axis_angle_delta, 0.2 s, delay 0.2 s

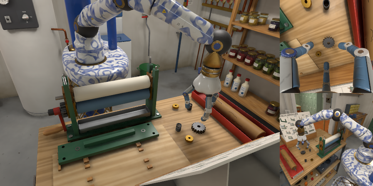R 576 301 98, -1 -1 -100, 81 59 -1, 75, tips 0 -47 147, 39 22 146, -39 23 147. Base. Camera 987 -125 519, -77 34 -54, 39 92 2

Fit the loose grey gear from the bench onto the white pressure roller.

position: 0.9 0.8 -4.8; rotation: -0.02 -0.07 -1.00 6.3; gripper: 7.4; thumb: 0.0 0.2 0.0; index: 0.0 0.0 0.0; middle: 0.1 0.0 0.0
base: 0.0 0.0 0.0
